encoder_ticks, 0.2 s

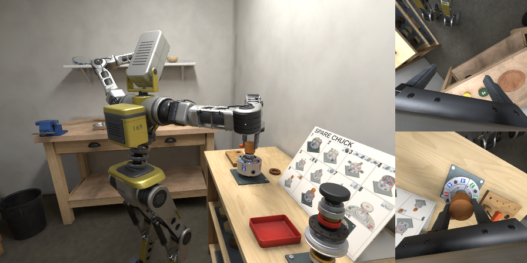R joints 69 95 -63 119 95 -95 32, 311 -417 166, -2 0 -100, 12 99 0, 48. L joints -4 132 31 101 137 -102 29, 331 316 410, 0 0 -100, 0 100 0, 110. Torso joints 429. Base. Camera -552 -799 509, 74 60 -28, 62 -78 -3
2829,3129,1327,3406,3125,972,2412,48,2008,3546,2397,3192,3603,892,2375,110,429,0,0,2048

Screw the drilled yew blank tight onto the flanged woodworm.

2815,3132,1339,3404,3129,980,2737,38,2008,3546,2397,3192,3603,893,2375,110,429,0,0,2048
